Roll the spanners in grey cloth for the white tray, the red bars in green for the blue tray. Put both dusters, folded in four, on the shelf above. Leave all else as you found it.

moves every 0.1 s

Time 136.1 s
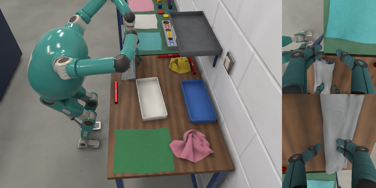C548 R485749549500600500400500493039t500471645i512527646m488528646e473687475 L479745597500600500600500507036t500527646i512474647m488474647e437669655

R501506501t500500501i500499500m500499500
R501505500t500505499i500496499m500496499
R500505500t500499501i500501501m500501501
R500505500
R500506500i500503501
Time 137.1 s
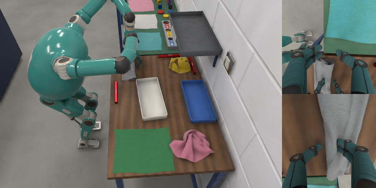C548 R485754549500600500400500493038t500472646i512528647m488527647e473689475 L479745596500600500600500507036t500527646i512474647m488474647e437669655

R499501499499500502500t500506499i500495499m500495499
R498501499499500502500t500501500i500499500m500499500
R498501500500500502500t500503500i500497500m500497500
R498501500500500502500t500502501
R498501500500500502500t500504500i500495500m500496500
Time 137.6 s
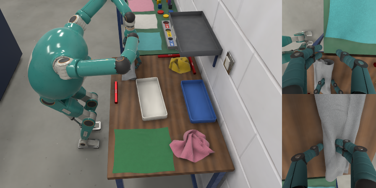C548 R484755548496600500400496493029t500477645i512524646m488523646e473690475 L479745596500600500600500507036t500527646i512474647m488474647e437669655

Rt500504500i500495500m500496500
R499500500500500501500t500504500m500496500
Rt500504500i500495500m500496500
Rt500504500i500495500m500496500
Ri500495500m500496500
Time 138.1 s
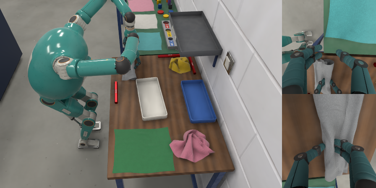C548 R484755549495600500400495493018t500482645i512518647m488518646e473691475 L479745596500600500600500507036t500527646i512474647m488474647e437669655

Ri500498499m500499500
Rt500508498i500494498m500495499
Rt500513495i500491496m500492497
Rt500513495i500490497m500491497
Rt500512495m500491497
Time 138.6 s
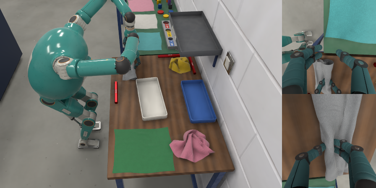C548 R484755549495600500400495493014t500485645i512516646m488515646e473691475 L479745596500600500600500507036t500527646i512474647m488474647e437669655

Ri500490497
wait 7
R500497500
R500494500
R500492500
R499491500
R499491500
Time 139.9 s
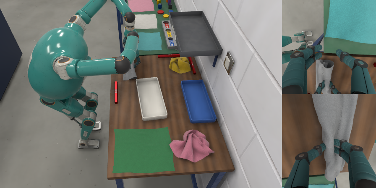C548 R483752549495600500400495493013t500485645i512516646m488515646e473689475 L480745596500600500600500507036t500527646i512474647m488474647e437669655

R500491500
R500492500
R499492500
R499491500
R500492500
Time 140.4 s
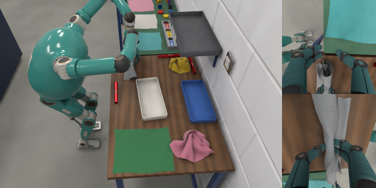C548 R483748549495600500400495493013t500485645i512516646m488515646e473687475 L480745596500600500600500507036t500527646i512474647m488474647e437669655

R500495500
hold
R500499500
hold
hold
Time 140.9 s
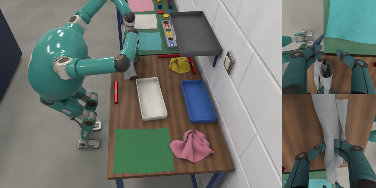C548 R483747548495600500400495493013t500485645i512516646m488515646e473687475 L480745596500600500600500507036t500527646i512474647m488474647e437669655

hold
hold
hold
hold
R503496501
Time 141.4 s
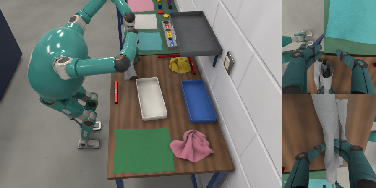C548 R483747548495600500400495493013t500485645i512516646m488515646e473687475 L480745596500600500600500507036t500527646i512474647m488474647e437669655

R506493501
R508491501
R508490500
R508490500e499494503
R508490501e499494504
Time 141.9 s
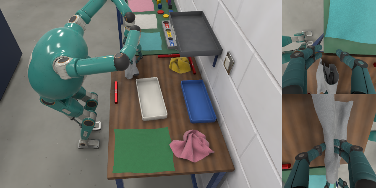C548 R488742549494600500400494493013t500485645i512516646m488515646e472685476 L480745596500600500600500507036t500527646i512474647m488474647e437669655

R508490501e499494504
R508491501
R508490501
R508491500
R508490501
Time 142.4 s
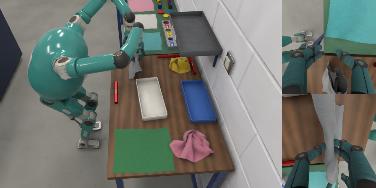C548 R492737549494600500400494493013t500485645i512516646m488515646e472683478 L480745596500600500600500507036t500527646i512474647m488474647e437669655

R508490501
R507490501
R507491500
hold
R502498500
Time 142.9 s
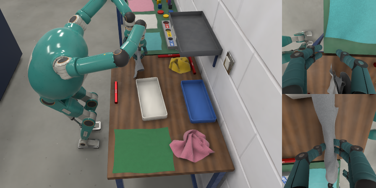C548 R495733549494600500400494493013t500485645i512516646m488515646e472682480 L480745596500600500600500507036t500527646i512474647m488474647e437669655

hold
hold
hold
hold
hold
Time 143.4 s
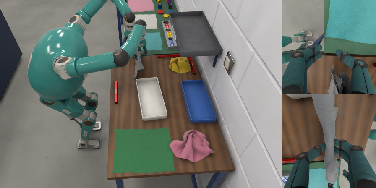C548 R495733549494600500400494493013t500485645i512516646m488515646e472682480 L480745596500600500600500507036t500527646i512474647m488474647e437669655

hold
hold
hold
hold
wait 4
R495502500500500501500
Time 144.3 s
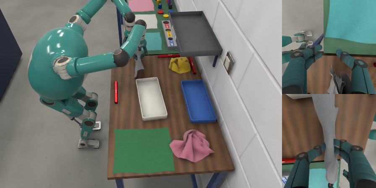C548 R495733549494600500400494493013t500485645i512516646m488515646e472682480 L480745596500600500600500507036t500527646i512474647m488474647e437669655

R490506499500500502500
R488508499500500503500
R488508499500500503500
R487508499499500503500
R487508499499500504500e500502497
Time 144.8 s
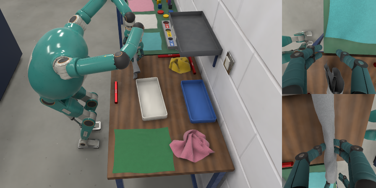C548 R488738549489599499401489493013t500485645i512516646m488515646e472684478 L480745596500600500600500507036t500527646i512474647m488474647e437669655

R487509499500500505500e500501498
R488508499500500505500e501504498 Le499498499
R487509499499500505500
R487507499500500505500
R487509499500500505500
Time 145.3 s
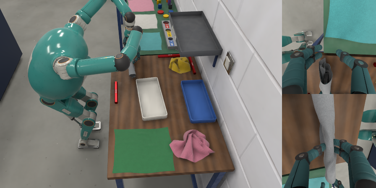C548 R481743548480598499402480493013t500485645i512516646m488515646e473687477 L480745596500600500600500507036t500527646i512474647m488474647e437668655

R488509499500500505500
R488508499499500505500
R489508499499500505500
R489508500500500505500
R490508500500500504500
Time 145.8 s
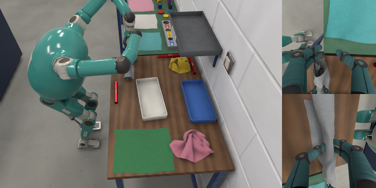C548 R475747548472596498404472494013t500485645i512516646m488515646e474691477 L480745597500600500600500507036t500527646i512474647m488474647e437668655

R490508499500500504500
R490509499500500505500t500510496i500492498m500493498
R493508499m500495499
R496507500499500502500t500505498i500496499m500496499
R497508500i500495499m500495499e500500501
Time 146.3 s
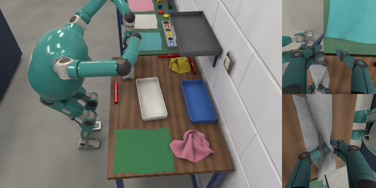C548 R471752548466594498406466494000t500495641i512509645m488509644e474694476 L479745596500600500600500507036t500527646i512474647m488474647e437668655

R498508499t500505499
R499507499500500500500i500494498
hold
Ri500492497m500493497
Rt500502500i500491497
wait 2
R500503499500500499500m500492497
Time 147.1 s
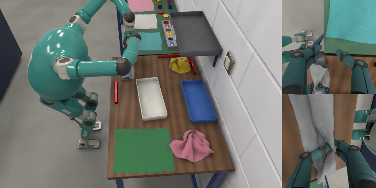C548 R471752548466594498406466494000t500498641i512510646m488510645e474694476 L479745596500600500600500507036t500527646i512474647m488474647e437668655

R499502499
R499500499500500498500t500503499
R500499499500500498500
Rt500504499i500491496
hold
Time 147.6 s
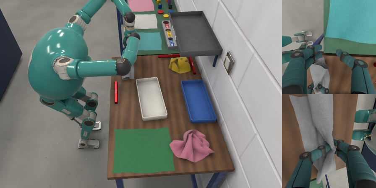C548 R471752548469595498405469494000t500497641i512510646m488509646e474693476 L479745596500600500600500507036t500527646i512474647m488474647e437668655

R500500500m500492497
hold
hold
Rt500498501i500497498m500498499
Rt500486503i500507500m500508500
Rt500478504i500514501m500515501
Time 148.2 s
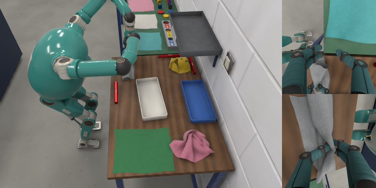C548 R471752548469595498405469494000t500495642i512510646m488510646e474693476 L479745596500600500600500507036t500527646i512474647m488474647e437668655

Rt500477504i500516501m500516501
Rt500477503i500511500m500510500
Rt500480503i500505500m500504500
Rt500482503
Rt500485502
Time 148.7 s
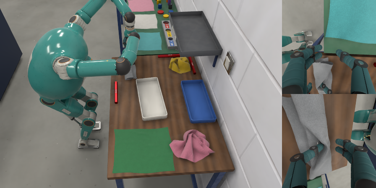C548 R470751548469595498405469493031t500477644i512525647m488524646e474692476 L479745596500600500600500507036t500527646i512474647m488474647e437668655

Rt500485503
hold
hold
R502500497500500497500t500486503i500501500m500501500
R502496495500500493500t500485503i500502500m500503500
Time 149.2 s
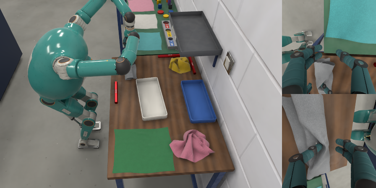C548 R470751548470595498405470493035t500473644i512525647m488525646e474692475 L479745596500600500600500507036t500527646i512474647m488474647e437668655

R501492494500500491500t500487502
R501490493501500491500i500502500
R501490491501500492500t500501500
R501491488501500493500t500509499
R502493482500500494500t500511499
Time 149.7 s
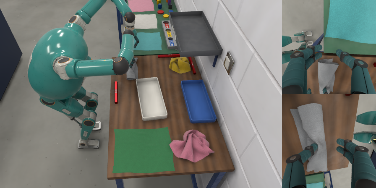C548 R471746543486599499401486493048t500462647i512528647m488528647e471686469 L480745596500600500600500507036t500527646i512474647m488474647e437668655

R503495477500500495500
R503497474500500496500t500505499e491494474
R504497473501500496500e489493474
R504497473501500495500
R503498474500500495500
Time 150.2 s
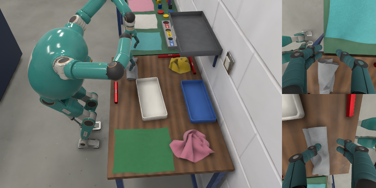C548 R473744531495600500400495493040t500471645i512528647m488528647e466683455 L479745596500600500600500507036t500527646i512474647m488474647e437668655

R503497479500500496500
R502498485500500498500
R501499492
hold
hold
hold
